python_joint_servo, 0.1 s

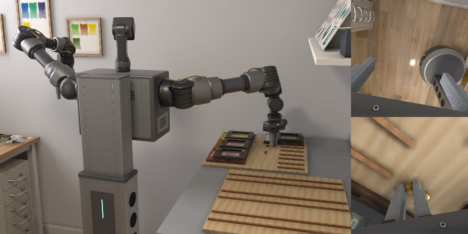R joints 105 57 -128 73 -68 15 53, 519 -577 26, 0 0 -100, -80 60 0, 13. L joints -10 125 10 116 -71 29 127, 377 515 231, 0 0 -100, 0 -100 0, 110. Torso joints 719. Base. Camera -1501 -814 650, 91 34 -23, 35 -94 -1
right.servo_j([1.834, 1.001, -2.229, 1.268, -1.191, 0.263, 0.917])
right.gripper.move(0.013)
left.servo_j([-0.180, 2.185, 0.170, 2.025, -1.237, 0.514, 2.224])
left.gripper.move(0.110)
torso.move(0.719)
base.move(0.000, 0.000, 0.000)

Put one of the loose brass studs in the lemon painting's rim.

right.servo_j([1.878, 1.004, -2.222, 1.284, -1.239, 0.266, 0.918])
right.gripper.move(0.000)
left.servo_j([-0.177, 2.183, 0.168, 2.025, -1.238, 0.513, 2.222])
